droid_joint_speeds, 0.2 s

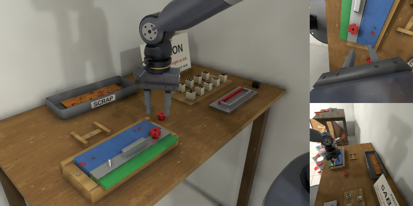R joints -17 34 87 0 59 73, 493 130 98, 0 0 -100, 83 56 0, 40. Torso joints 488. Base. Camera 44 571 455, 64 -61 -47, -69 -72 -1

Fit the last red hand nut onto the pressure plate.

[0.42, 0.22, -0.35, 0.01, 0.14, -2.41, 0.63, 0.000, 0.000, 0.000, 0.00]
